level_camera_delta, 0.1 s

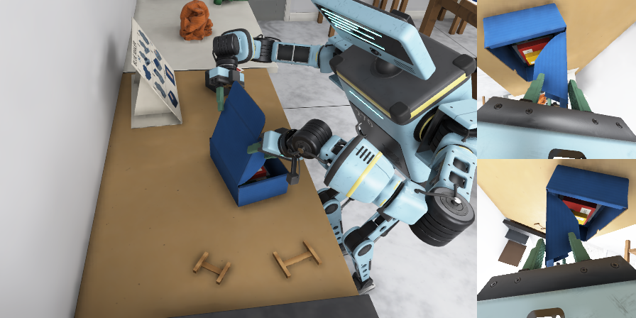R -13 653 991, 5 67 -74, 75 46 47, 46. L 80 649 774, -50 67 55, -86 -47 -20, 47. Base. Camera 841, 2 66 75, 100 -3 0

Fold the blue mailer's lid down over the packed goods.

R516516507500500500499 L515517507500500500497
